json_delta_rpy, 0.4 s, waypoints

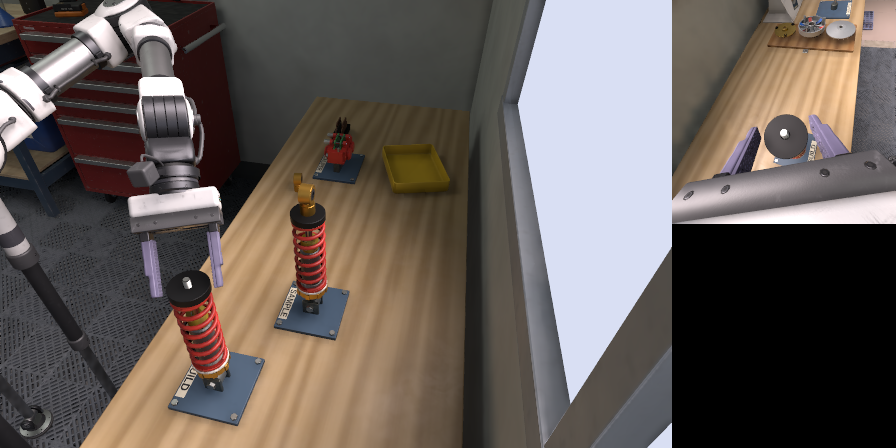R 612 -247 248, 8 -70 -71, -99 -11 0, 68. Base. Camera 765 -669 678, 8 77 -63, 99 -11 0

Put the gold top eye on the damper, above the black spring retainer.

{"arm": {"position": {"x": -0.9, "y": 10.4, "z": 2.0}, "rotation": {"roll": -0.1, "pitch": 0.0, "yaw": 0.6}, "grip": 0.80}, "base": {"forward": 0.1, "left": 0.2, "turn_left": 0.0}}
